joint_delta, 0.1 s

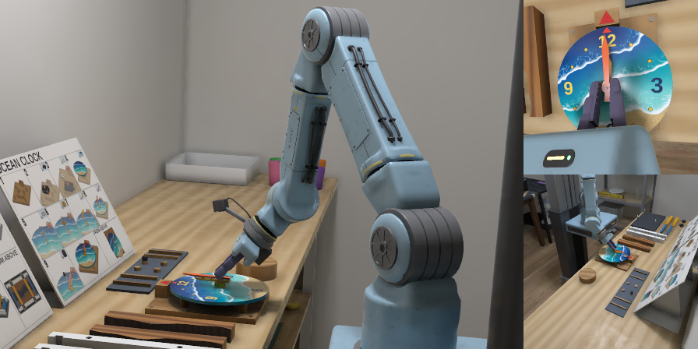R joints 55 36 2 133 97 42 6, 410 -280 72, 66 8 -74, 10 -99 -1, 13. Torso joints 506. Base. Camera 118 1311 534, 14 -98 -17, -99 -15 5

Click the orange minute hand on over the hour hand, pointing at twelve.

R498502499500503499498487 B500500500
